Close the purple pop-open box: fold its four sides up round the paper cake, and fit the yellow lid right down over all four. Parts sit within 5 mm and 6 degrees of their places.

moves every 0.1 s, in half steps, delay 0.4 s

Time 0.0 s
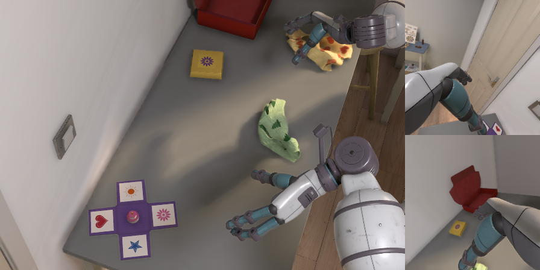C554 R576837580428568489494509599119t521486652i530630654m506630655e703846618 L533796422425559530538502592119t521514652i530370654m506370654e602790323

hold
R488504497500496500500t500503501i500497501m500496500 L491510505t500497501i500503501m500504500e506488502
R472514495500488500500t500507501i500493501m500493500 L476526512497502497500t500493501i500507501m500507500e513470510
R449526493499478502500t500510501i500490501m500490500 L456546524497504492500t500490501i500510501m500510500e522444521
R428534491499468502500t500511500i500490500m500489500 L437564535496506490500t500489500i500510500m500511500e500444532
R416536488499462502500t500510500i500490500m500489500 L427574542494506489500t500490500i500510500m500511500e463468539
R411536486499460502500t500506501i500497500m500498500 L423580543494506487500t500494501i500503500m500502500e434494541
R410534484499460504500t500519501i500488501m500493500 L421580542494506487500t500481501i500512501m500507500
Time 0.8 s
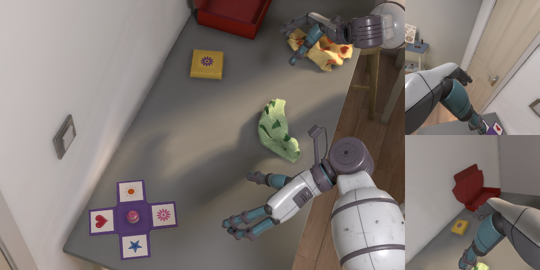C554 R570840579429568483486509599109t521494653i530622655m506623654e701848617 L528801425427561530539502592109t522507653i530378655m506377654e605784326

R413530485499462504500t500502500i500499500m500498500 L421578542494508489500t500498500i500501500m500502500
R417528487499462504500t500504500i500497500m500497500 L422576544494508489500t500496500i500503500m500503500
R416526488499462504500t500492499i500504499 L420574544494508487500t500508499i500496499
R416526488499462504500e449514482 L420574544494508487500
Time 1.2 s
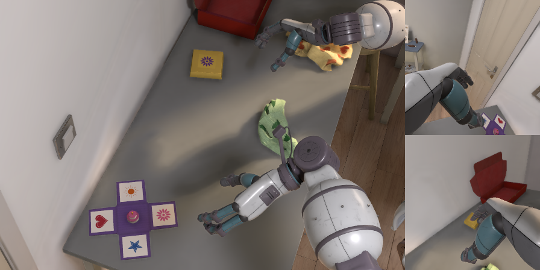C554 R553847575436568464459509591087t521506654i530612655m506615655e695854615 L513817433434569530543502590087t522494654i530387655m506385654e594780334

R417524487499462504500e445508480 L418574543494508487500
R419520487499462504500 L420572544494508487500
R422522486499462504500 L420572546493508486500
R423524487499462504500 L420572546493508486500
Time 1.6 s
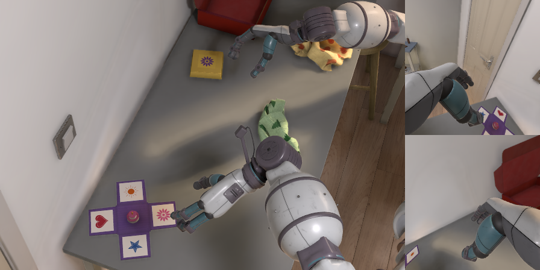C554 R536853572447567447436510576086t521505654i530612655m506612654e685858612 L497833443442576530548502588086t521495654i530388655m506388654e580780345

R425528488499462504500 L420574544493508486500
R429530489499462504500 L422576540495508485500
R432534488499462502500 L426580540495508485500
R437546490499464502500 L435588534494508487500
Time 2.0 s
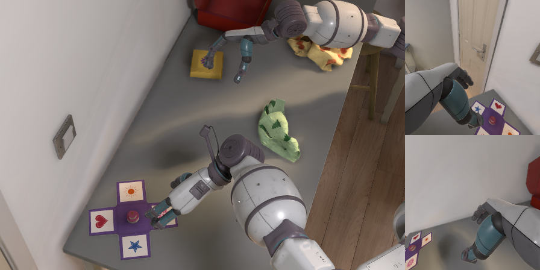C554 R521857568463566434417509555088t521504653i530612655m506612654e671860605 L481848452452583528553502585088t521496653i530388655m506388654e568779359

R444560489499464502500 L443596531493510486500
R458570492499468504500 L459594522494508489500
R472570493499474502500 L475582514497506492500
R488558497501482503500 L490560504500504496500
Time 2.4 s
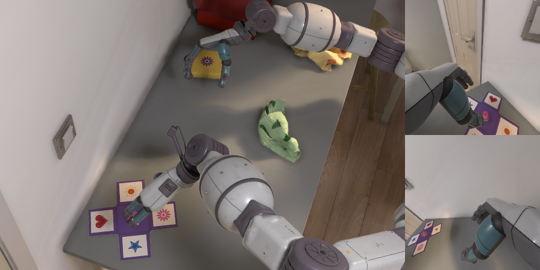C554 R507864565482565426405508530088t521504653i530612655m506612654e652862593 L467865460463589526557500582088t521496653i530388655m506388654e558780375

R497534497502490501500 L497536501499502497500
R500516500 L500516500
hold
R501502503500500500500
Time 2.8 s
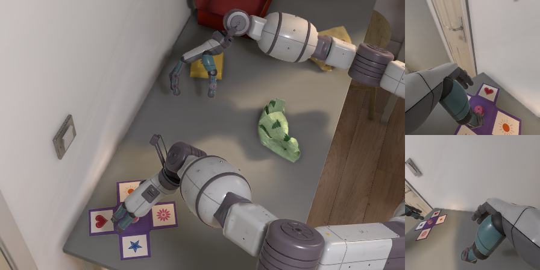C554 R501878564496564423401507511088t521504653i530612655m506612654e639865582 L461883463471593524561499580088t521496653i530388655m506388654e551785385

Re504494506
hold
hold
L502502501t500499500
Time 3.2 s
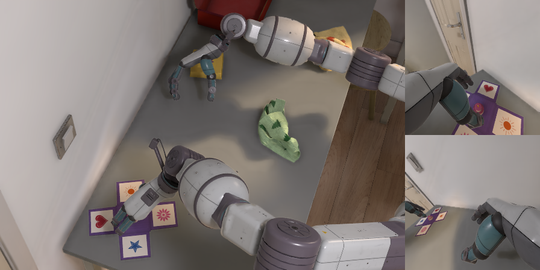C554 R502880564497564423401507509088t521504653i530612655m506612654e638865580 L461885464471593524561499579088t521496653i530388655m506388654e550785386

R500506500 L505518509t500496500i500504500m500504500
R500512500 L507534516t500492500i500508500m500507500
R498520499 L506542513t500490500i500510500m500510500
R498526499 L502540507t500489500i500511500m500511500
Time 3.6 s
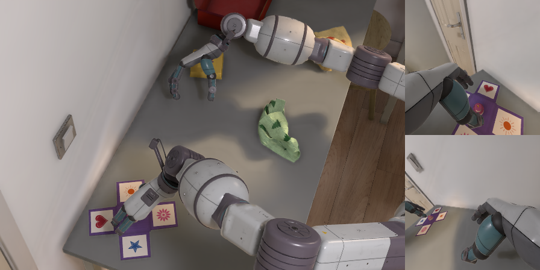C554 R502880564497564423401507509088t521504653i530612655m506612654e639864581 L461885463471593524561499579088t521496653i530388655m506388654e550786386

R500528500 L500532500t500489500i500511500m500511500
R500526500 L501522498t500490500i500511500m500511500
R502526501 L501512498t500491500i500511500m500511500
R503526499 L500506500500502500500t500491500i500511500m500511500
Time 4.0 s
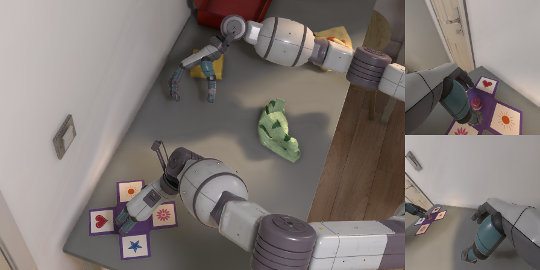C554 R501884564497564423401507509088t521504653i530612655m506612654e639866581 L462892466471593523561499579067t522486653i530398655m506398655e548787390

R500520500 Lt500491500i500511500m500511500
R500512500 Lt500490500i500511500m500511500
Lt500490500i500511500m500511500
Lt500489500i500505500m500505500
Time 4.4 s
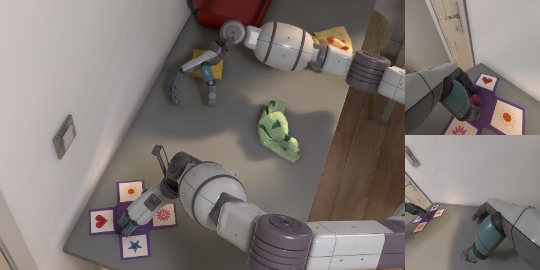C554 R502889564497564423401507509088t521504653i530612655m506612654e639869580 L462896466471593524561499579042t522474653i530412655m506412655e547789390

Lt500490500i500506500m500505500
Lt500500499i500502499m500500499
Lt500498498i500506498m500501499
hold
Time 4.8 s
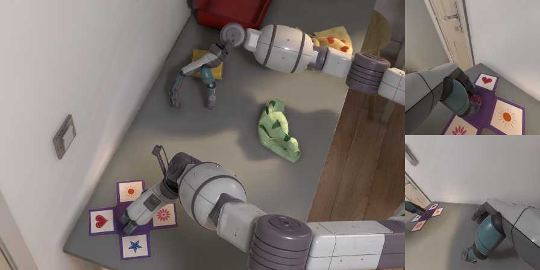C554 R502891564497564423401507509088t521504653i530612655m506612654e639870580 L462895466471593524561499579018t522463654i530424655m506425655e547789390

L500496500t500495499i500505499m500502500
L500478500
R500500500 L500454500t501495499
L502424501
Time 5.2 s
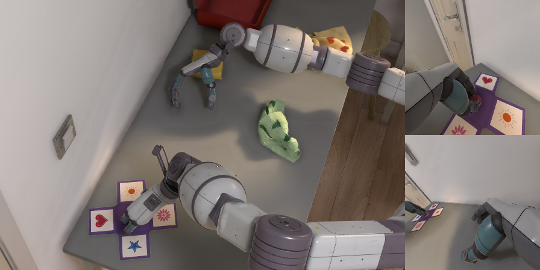C554 R502891564497564423401507509088t521504653i530612655m506612654e639870580 L462896466471593524561499579017t522463653i530425655m506426654e547789390

L503402503e525468475
L510398517500506500500e524468477
L519410533501514498500
L532438556500526500500
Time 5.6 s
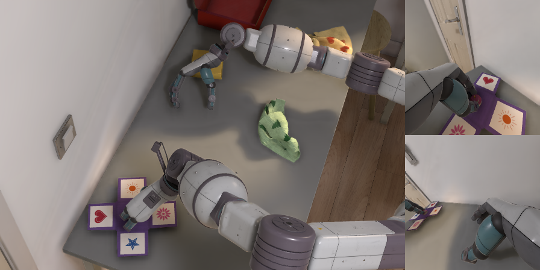C554 R502891564497564423401507509088t521504653i530612655m506612654e639870580 L462887466471593524561499579016t521463653i530426655m506427654e550785388

L540466572500534500500
L546488580500538500500
L546496580501538498500t502495499i500505499
L546500580500538500500t502494498m500502499
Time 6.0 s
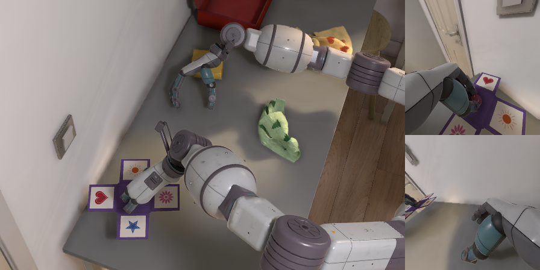C554 R502891564497564423401507509088t521504653i530612655m506612654e639870579 L466868472474593527569498572016t521463653i530426655m506427654e554779384

L547500581500538500500i500506498
L547500583501538498500t501493499i499507498
L547502583503538499500e493504517
L545508582503538499500m500501500e490508520
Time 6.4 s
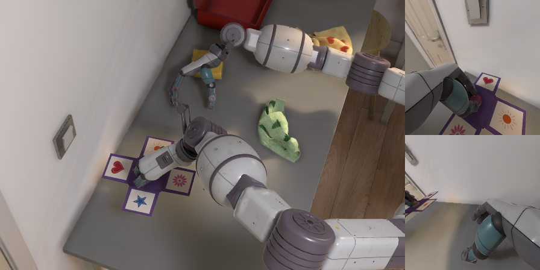C554 R502891564497564423401507509088t521504653i530612655m506612654e639870579 L476867489482593532586499552015t522463653i530426655m506428654e555777387

L545518582503538499500e488508525
L545528582500538500500e485510533
L545536582500538500500e483512538
R498502493 L541536576503534499500
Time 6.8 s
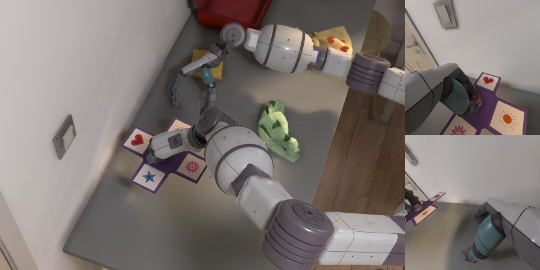C554 R502891564497564423401507509088t521504653i530612655m506612654e639870579 L486867506491593536596499527015t521463653i530426655m506429653e553776392

R498502484 L536532566503530499500
R497506471 L525522544503522499500
R497504464 L514512525503512499500
R497504464 L504506510
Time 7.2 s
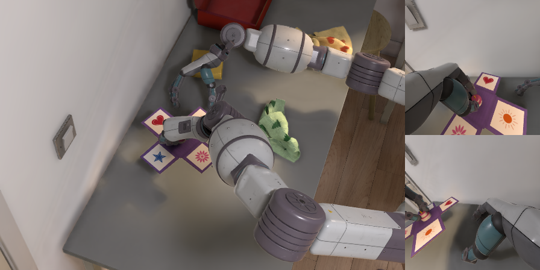C554 R502891564497564423401507509088t521504653i530612655m506612654e639870579 L496874523501593537600499501015t521463653i529426655m506429654e550778400

R497504469 Lt502495499i500505498
R497504480
R500502485
Lt502492498
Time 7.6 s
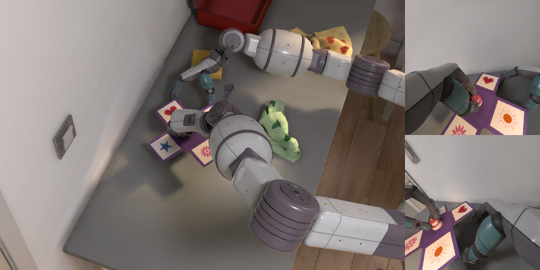C554 R501892557497564423401507509088t521504653i530612655m506612654e639872579 L500877529505593537600498491015t521463653i529426655m506429654e549779404

R500500494i501498500
hold
Li500505499
L499502502
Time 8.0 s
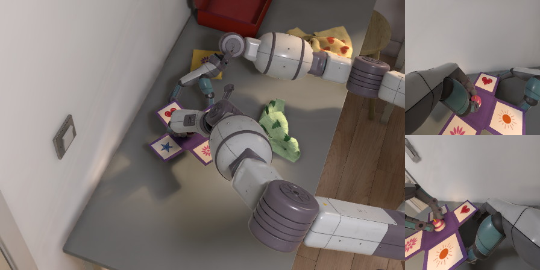C554 R501893555497564423401507510088t521504653i529613654m506612654e640874579 L500877529505593537600498491016t521464653i529427655m506429654e549779404

R503498493502500501500i501499501 L499522502
R504496491 L499542502
R502498494502500501500 L499552502
Ri501498500 L499550502
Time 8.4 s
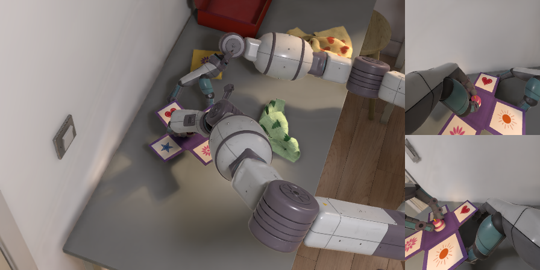C554 R501893555497564423401507510088t521504653i529612654m506612654e640874579 L500877529505593537600498491016t521464653i530427655m506428654e549779404

R498500495 L499548502t504493498
R499496487 L500546500t503493499
R496492477i500501500e499494502 L501538498
R495490468 L501530498
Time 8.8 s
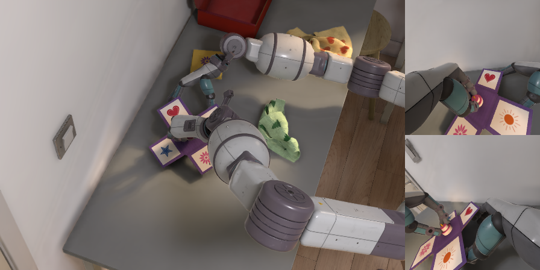C554 R501892554496564423401507511088t521504653i530611655m506612654e641874580 L500886530505593537600498491014t521463653i530427655m506430654e546783406

R494486461 L499524497
R494484457i500501500 L498520499t502492498
R492484454i500501500
R494488455t501500500 L500508500
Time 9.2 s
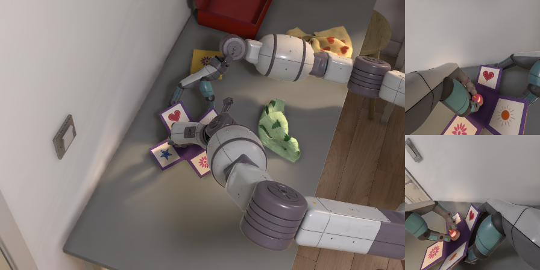C554 R501891550496564423401507510087t521504653i530611655m506612654e641874580 L500893530505592538600498491014t522463653i530426655m506430654e544787408

R496492462
R498496473 L500502500500502500500
R499500487 Lt500494499i500507498
R500502494t502500500
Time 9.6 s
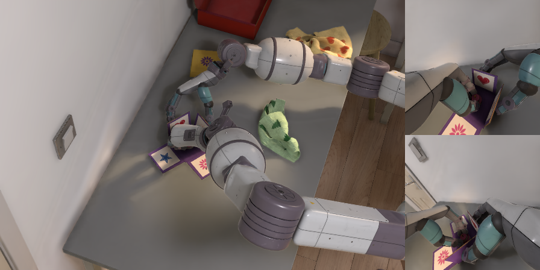C554 R499888541497564423401507510088t521504653i530612655m506612654e639874579 L500895530505593537600498491014t523462653i530426655m506430654e544788408

Rt502501500
R499502497t503501500
R500502500 Lt501495499i500505498
R503506514t503501501 Lt500498500i500502500
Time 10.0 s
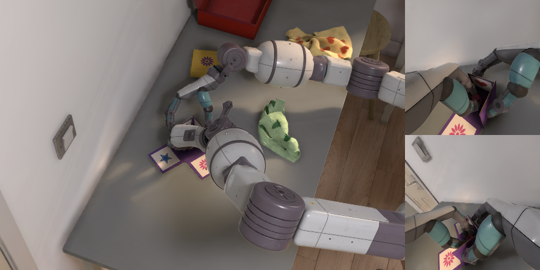C554 R499887537496564423401507510089t520503653i530612655m506612654e639874578 L500895529505593537599498490014t523462653i530426655m506430653e544788408

R508512535i500500499 Lt500501500i500499500
R512514563e514498514 Lm500499500
R517512582t501502500e516492519 L500498500t500501500i500499500m500498500
R518500591t499501500i500499500 L500484500t500501500i500499500
R516484586i500499501 L500466496t500503500i500497500m500496500
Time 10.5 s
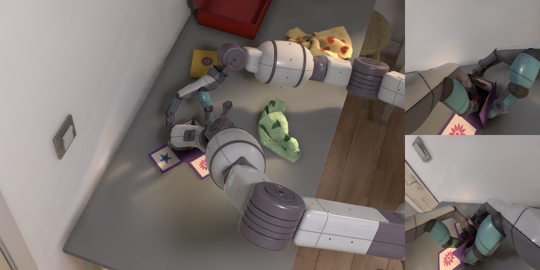C554 R499888539497564424401507510089t522503653i530613655m506612654e640874579 L500895529506593537599498490015t523463654i530425656m506430653e544788408

R511456565506502500500t498499500 L499450476506500500500t500507499i500492499m500491500
R506436533515502500500 L496448451513498499500t499509500i500490500m500487501
R498430484524502499500 L493460426521498495500t499510500i500489500m500486501
R491440441529500498500e494444510 L490478412529500492500t499510500i500489500m500487501
